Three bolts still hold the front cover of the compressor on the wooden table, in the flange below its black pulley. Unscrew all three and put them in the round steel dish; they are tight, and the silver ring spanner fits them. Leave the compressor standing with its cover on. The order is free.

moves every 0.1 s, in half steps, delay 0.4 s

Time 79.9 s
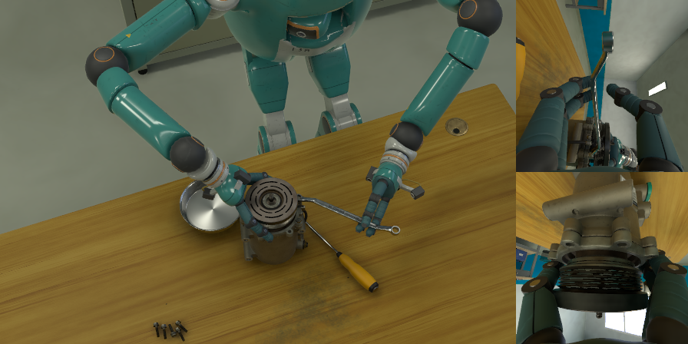C557 R486902482568572484516507598109t500435648i512561649m488561649e402860551 L537898469455505411499400495015t500515645i512483647m488484646e601846564

Li500505500m500505500
Lt500496500i500505500m500505500
Rm500472502 Lt500496500i500505500m500506500
Lt500496500i500505500m500505500
Lt500496500i500505500m500506500
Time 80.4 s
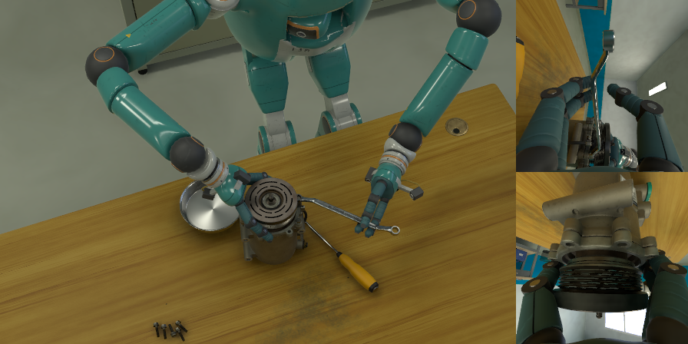C557 R486902482568572484516507598109t500435648i512561649m488561649e402860551 L537898469455505411499400495013t500515645i512485647m488486647e601847563

Lt500496501i500505500m500505500
Lt500496501i500505500
Lt500498499i500503499m500503499
Rt500528503m500471502 Lt500490493i500509495m500509495
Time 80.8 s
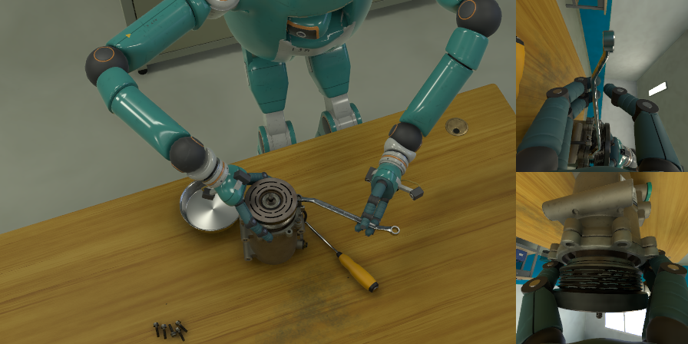C557 R485902482568572484516507598109t500435648i512561649m488561649e402860551 L537898469455505411499400495002t500510645i512491647m488492647e601847563

L500498500t500480487i500516491m500517490
L501496502t500475483i500520488m500521487
L503494503499498498500t500482489i500514492m500515491
L505496507500496500500t500489494i500510495m500511495
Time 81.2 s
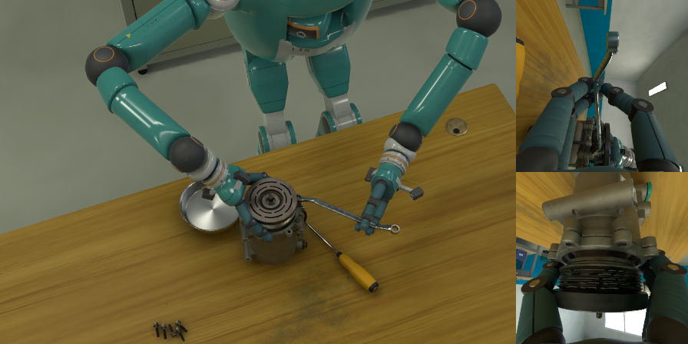C557 R485902482568572484516507598109t500435648i512561649m488561649e402860551 L537898469455505411499400495000t500506645i512495647m488495647e601847563

L507496512500494500500t500481488i500516491m500517491
L507498519500490500500t500479486i500518490m500519489
L509498524500488500500m500520488
L510502528500486500500
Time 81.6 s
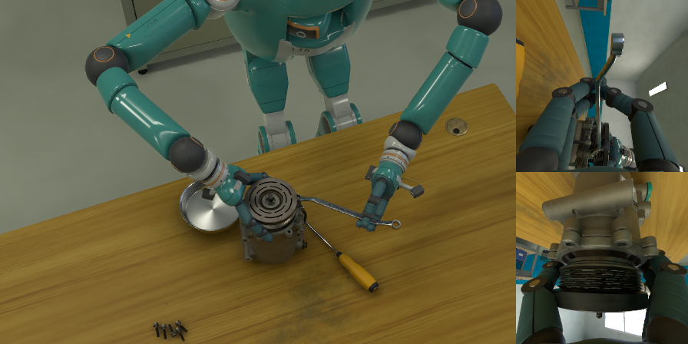C557 R485902482568572484516507598109t500435648i512561649m488561649e402860551 L537897470456505410498400496000t500501642i512498644m488499644e601846564

L510504533500486500500m500519489
L509504535502486499500
Ri500479503m500469502 L509506537502484499500e492486501
L508506540502484499500t500478485e487488499
